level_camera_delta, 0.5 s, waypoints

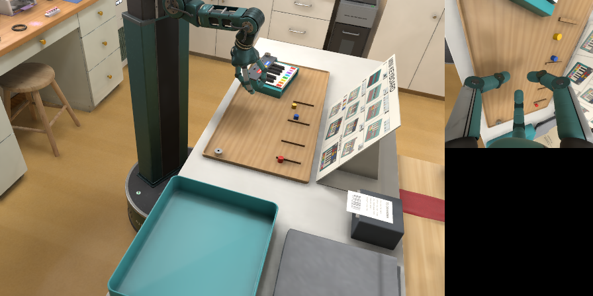R 157 690 1139, 35 92 -16, 67 -37 -64, 36, tips 0 -27 153, 22 13 152, -22 13 152. Base. Camera 1575, 5 65 76, 100 -7 0

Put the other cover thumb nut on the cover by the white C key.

R432502369477446528501t500499500i501501500m500500500 B500500500
